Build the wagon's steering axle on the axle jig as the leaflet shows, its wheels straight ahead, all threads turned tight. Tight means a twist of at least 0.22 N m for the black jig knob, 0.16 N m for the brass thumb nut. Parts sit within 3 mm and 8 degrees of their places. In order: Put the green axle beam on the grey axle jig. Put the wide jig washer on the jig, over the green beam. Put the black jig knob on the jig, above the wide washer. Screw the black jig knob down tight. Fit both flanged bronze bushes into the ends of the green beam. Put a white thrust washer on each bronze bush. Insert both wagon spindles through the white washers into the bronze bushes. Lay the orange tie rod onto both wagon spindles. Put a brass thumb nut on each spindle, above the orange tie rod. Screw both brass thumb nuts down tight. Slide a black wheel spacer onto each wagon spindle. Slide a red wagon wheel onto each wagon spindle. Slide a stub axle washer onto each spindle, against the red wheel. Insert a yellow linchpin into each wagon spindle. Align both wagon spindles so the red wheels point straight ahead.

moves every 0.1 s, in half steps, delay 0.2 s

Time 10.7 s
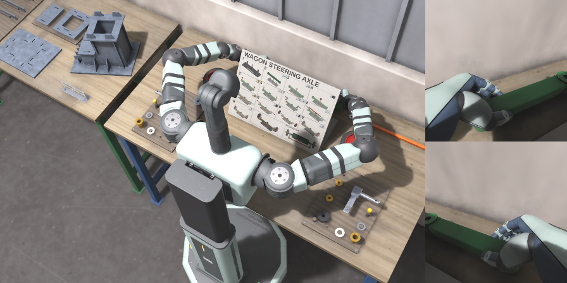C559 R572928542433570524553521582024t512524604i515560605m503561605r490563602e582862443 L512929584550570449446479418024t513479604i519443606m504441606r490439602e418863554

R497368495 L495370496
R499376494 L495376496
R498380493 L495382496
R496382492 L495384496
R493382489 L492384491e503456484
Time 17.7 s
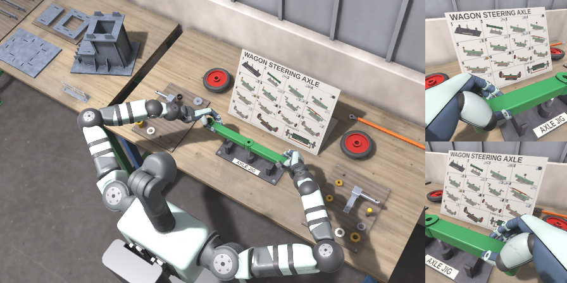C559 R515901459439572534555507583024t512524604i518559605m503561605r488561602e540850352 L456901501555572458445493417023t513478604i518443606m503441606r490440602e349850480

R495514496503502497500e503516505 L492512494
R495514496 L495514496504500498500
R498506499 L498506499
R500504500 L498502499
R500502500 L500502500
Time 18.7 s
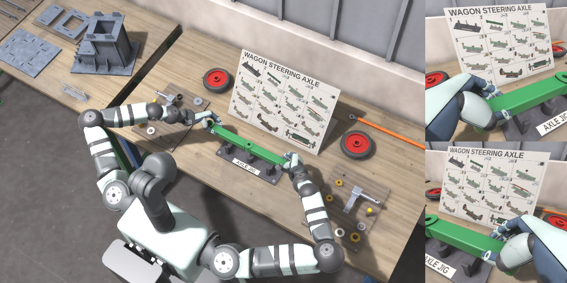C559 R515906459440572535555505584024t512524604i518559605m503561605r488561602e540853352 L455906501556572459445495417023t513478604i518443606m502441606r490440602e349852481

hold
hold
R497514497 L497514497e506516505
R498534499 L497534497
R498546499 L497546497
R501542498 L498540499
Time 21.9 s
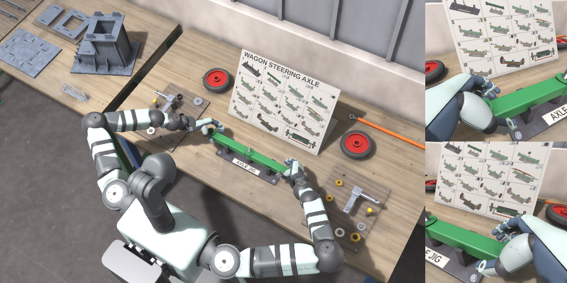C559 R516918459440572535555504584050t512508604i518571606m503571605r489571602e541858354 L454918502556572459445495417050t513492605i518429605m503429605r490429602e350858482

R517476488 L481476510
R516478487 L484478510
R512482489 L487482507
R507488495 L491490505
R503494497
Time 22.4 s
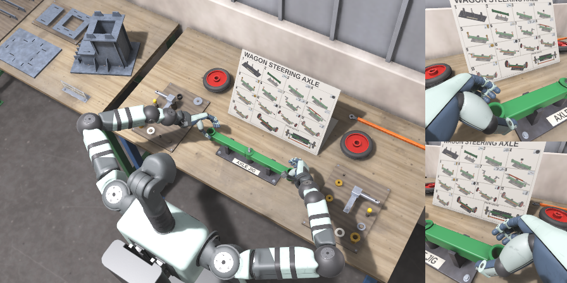C559 R521913456440572535555504584050t512508604i518571606m503571605r489571602e541857350 L450913504556571459445495417050t513492605i518429605m503429605r490429602e346857480

L498498499
hold
hold
hold
L500498500
R500500497 L500500503
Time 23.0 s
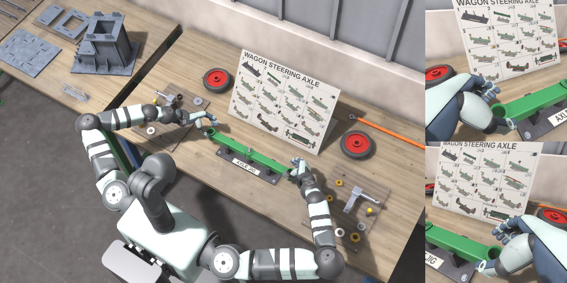C559 R522912455440572535555504584050t512508604i518571606m503571605r489571602e540857349 L449912505556572459445495417050t513492605i518429605m503429605r490429602e346856480

L502500501
hold
hold
R498498499
R505490497 L492490504
R519474487 L480474512
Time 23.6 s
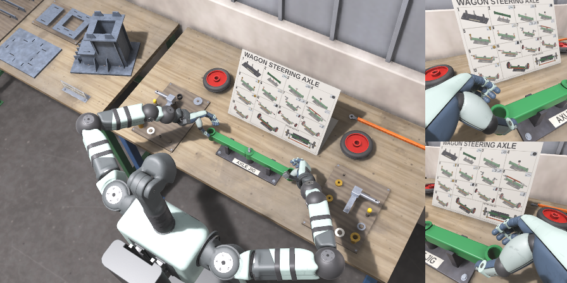C559 R522912455440572535555505584050t512508604i518571606m503571605r489571602e540857349 L450912506556572459445495417050t513492605i518429605m503429605r490429602e346856480

R524468483 L475468515
R513478487 L484480507
L494494501502500501500
L500500500
hold
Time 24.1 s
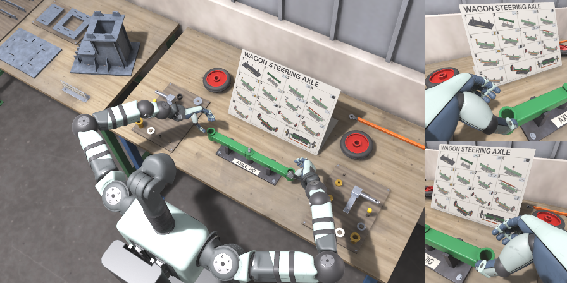C559 R525907453440572535555504584050t512508604i518571606m503571605r489571602e540856345 L446907508556571459445495417050t513492605i518429605m503429605r490429602e343855479

hold
hold
Rt500499500i500502500m500501500
Rt500493501i501508501m500505501r500490497 L498498499
Rt500487500i502512500m501512500r501470483
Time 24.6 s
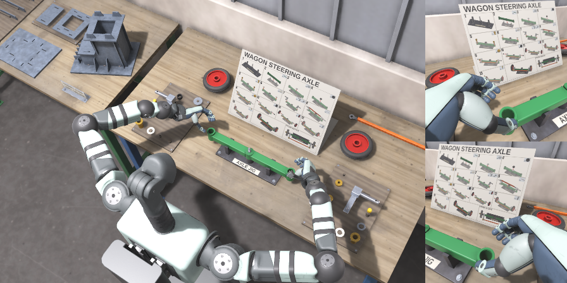C559 R525907453440572535555505584050t512508604i518571606m503571605r489571602e540856346 L446908508556572459445495417050t513492605i518429605m503429605r490429602e343855479

Rt500484499i502516499m502516500r502465467
Rt500488498m502514499r502474458
hold
hold
Rr500500495
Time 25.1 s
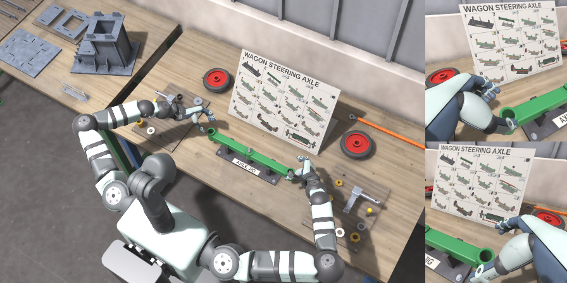C559 R525907453440572535555505584080t512491604i520588605m505587605r491534565e540856346 L446907508556572459445495417050t513492605i518429605m503429605r490429602e343855479

hold
Lt500501500i500499500m500501500
Lt499505500i498494501m500513495r500507499
Lt500512500i497488500m501527481r500526488
Lt500516499i496485499m501531466r501534472
Lt500514498i496488498m501521464r502530461
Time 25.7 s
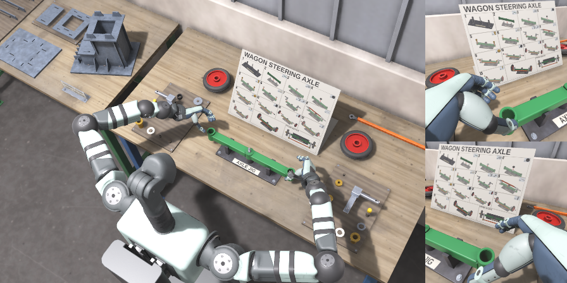C559 R525907453440572535555505584080t512490603i520589604m505589605r491534556e540856346 L446907508556572459445495417051t513494605i517425606m504436603r490432602e343855479

Li498493498r502514465
Li499498499m501502489
Lm500501496
Lr500500497
R503500493500500497500t500507501i500495501m500497500 L496500505502500501500t500493501i499502500m500500499
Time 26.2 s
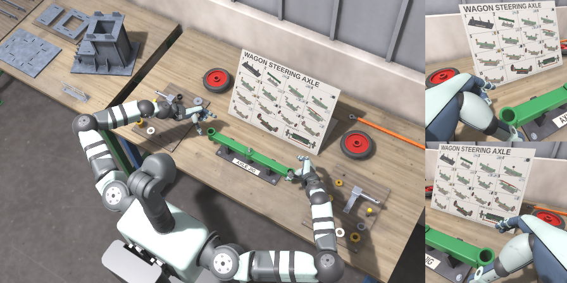C559 R525907453440572535555505584080t512490603i520589604m505589605r491534556e540856346 L446907508556572459445495417059t513510603i513413605m505463564r492466557e343855479

R516508471493500487500t500511501i500492501m500494500 L489508532510500510500t500490499i499505499
R527516447485498475500t500513501i500489501m500491500 L482516560518500522500t500487494i499508495
R535520435481498469500t500507500i500489500m500489500 L479520576524500530500t500488489i500509490
R539520433481500466500t500506500i500496500m500494500 L478522580526502531500t500491489i500509487
R538520431479500465500i500496500m500495500 L477524582525502533500t500495500i500505499m500500499r500500499
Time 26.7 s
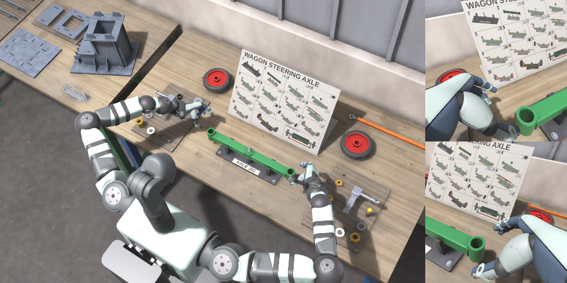C559 R530910446449581530555503584067t512501604i520579606m505582605r491534556e539855342 L443910517548581465445497416042t513498601i512423603m505463563r492466556e346853480

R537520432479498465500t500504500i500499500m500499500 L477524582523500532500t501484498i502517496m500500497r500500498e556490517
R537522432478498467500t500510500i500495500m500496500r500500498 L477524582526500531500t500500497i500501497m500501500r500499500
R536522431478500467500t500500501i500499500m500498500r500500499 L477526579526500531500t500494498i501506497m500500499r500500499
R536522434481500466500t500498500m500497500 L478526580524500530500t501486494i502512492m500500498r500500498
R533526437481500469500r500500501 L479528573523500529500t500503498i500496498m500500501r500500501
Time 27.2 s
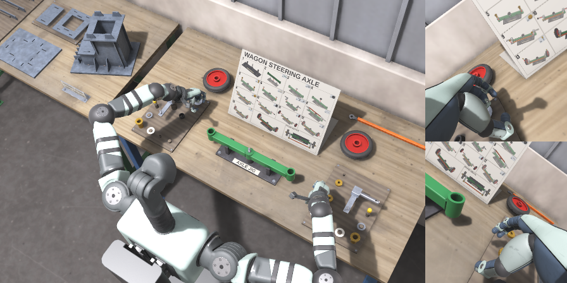C559 R541916428477596514555501584053t512509604i519573605m505575605r491534555e537857333 L436917539522596484445499416023t513486593i513436594m505464561r492466555e360849484

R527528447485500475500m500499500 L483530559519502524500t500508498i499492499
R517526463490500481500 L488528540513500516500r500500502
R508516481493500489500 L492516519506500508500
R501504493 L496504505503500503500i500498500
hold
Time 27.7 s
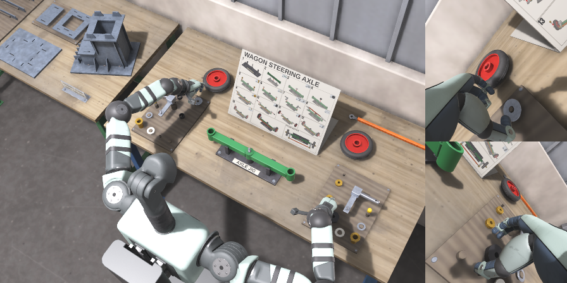C559 R550923415499600501555499583056t512505604i519573605m505574605r491534556e535861326 L432925555501600499445500416030t513490591i513431592m505464562r492466555e374850487

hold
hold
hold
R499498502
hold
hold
